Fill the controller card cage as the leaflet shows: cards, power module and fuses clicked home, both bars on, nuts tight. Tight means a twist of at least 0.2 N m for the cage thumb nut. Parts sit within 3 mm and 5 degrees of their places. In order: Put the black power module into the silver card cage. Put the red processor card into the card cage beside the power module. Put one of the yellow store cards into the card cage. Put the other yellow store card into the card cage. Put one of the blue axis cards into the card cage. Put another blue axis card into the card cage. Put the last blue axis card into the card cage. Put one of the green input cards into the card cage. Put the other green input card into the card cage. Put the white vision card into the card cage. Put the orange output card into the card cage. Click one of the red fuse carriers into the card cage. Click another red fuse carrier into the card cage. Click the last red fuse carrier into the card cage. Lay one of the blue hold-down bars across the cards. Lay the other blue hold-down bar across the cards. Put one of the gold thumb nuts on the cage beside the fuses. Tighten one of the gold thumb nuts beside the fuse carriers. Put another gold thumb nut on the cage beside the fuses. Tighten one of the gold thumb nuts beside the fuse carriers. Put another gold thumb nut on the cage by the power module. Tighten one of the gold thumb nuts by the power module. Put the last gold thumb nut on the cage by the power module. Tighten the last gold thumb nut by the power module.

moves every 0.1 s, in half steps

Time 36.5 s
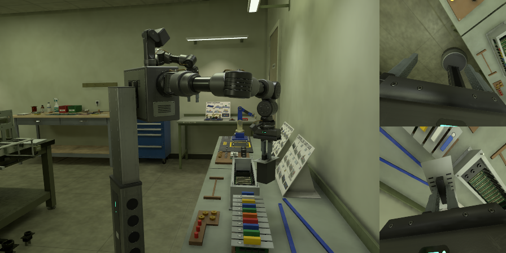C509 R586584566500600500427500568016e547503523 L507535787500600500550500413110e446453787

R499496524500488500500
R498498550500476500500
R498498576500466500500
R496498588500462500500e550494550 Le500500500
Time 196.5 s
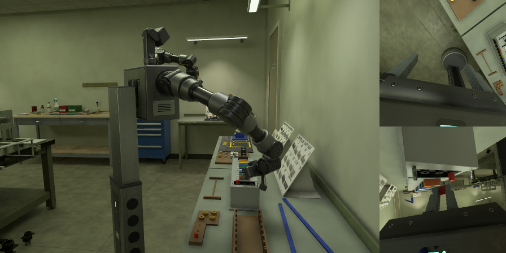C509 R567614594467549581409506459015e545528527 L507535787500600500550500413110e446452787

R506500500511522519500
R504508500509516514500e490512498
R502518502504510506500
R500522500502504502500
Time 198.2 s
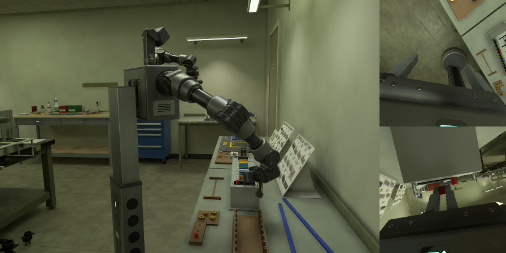C509 R567618595472542586405500469015e543533528 L507535787500600500550500413110e446452787

R498508502
hold
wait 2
R500504500
R500508500
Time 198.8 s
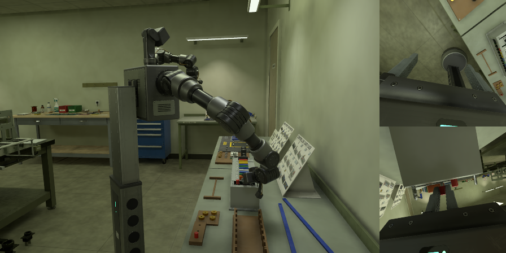C509 R567619595472543586405500469015e543534528 L507535787500600500550500413110e446452787

R500514500
R500516500
R500516500
R500516500
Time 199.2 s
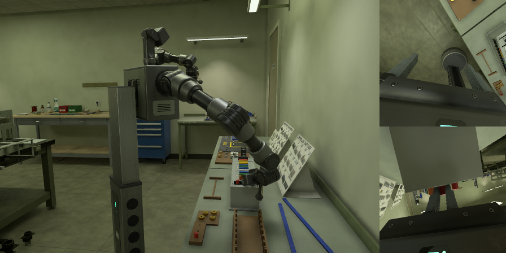C509 R567621595472542586405500469015e544536530 L507535787500600500550500413110e446452787

hold
hold
R500510500
hold
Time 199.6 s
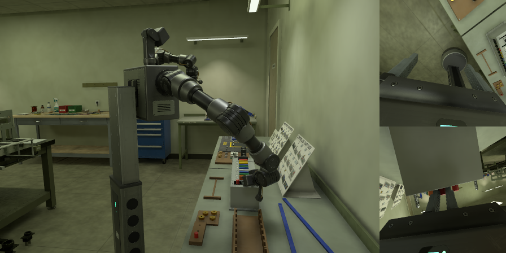C509 R567622595472542586405500469015e544537530 L507535787500600500550500413110e446452787

hold
R500512500
R500514500
hold
R500516500
hold
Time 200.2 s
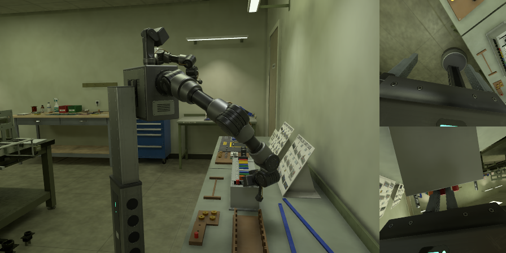C509 R567622595472541587405501469015e544537530 L506535787500600500550500413110e446452787

hold
R500506500
R500498500
hold
R500496500
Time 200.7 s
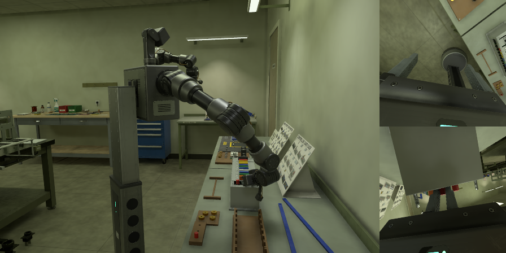C509 R567622595472542586405500469015e544536529 L507535787500600500550500413110e446452787

hold
hold
R500498500
R500498500500500500510
R500500500500500500506
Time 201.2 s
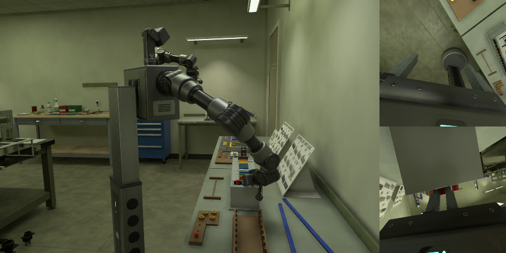C509 R567622595472543586405500469015e544536529 L507535787500600500550500413110e446452787

hold
hold
R498500500
R498496500
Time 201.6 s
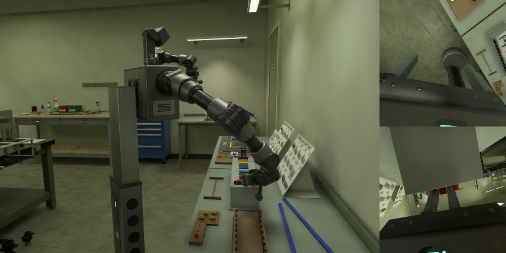C509 R567622595472543586405500469021e544536529 L507535787500600500550500413110e446452787

R498494502
hold
hold
R500500500
R500500500500500500480
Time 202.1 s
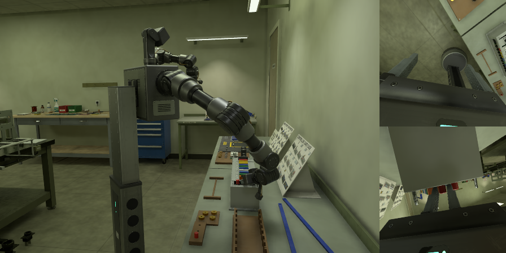C509 R567621595472543586405500469021e543535529 L507535787500600500550500413110e446452787

hold
hold
hold
R500504500
R500510500
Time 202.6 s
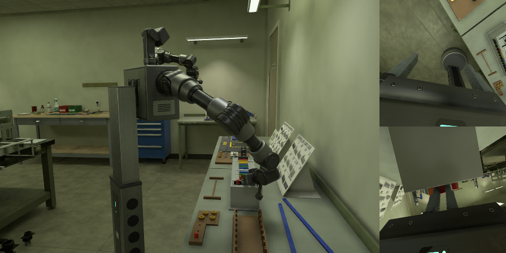C509 R567621595472543586405500469015e543535529 L507535787500600500550500413110e446452787

R500512500
R500512500
hold
hold
R500504500
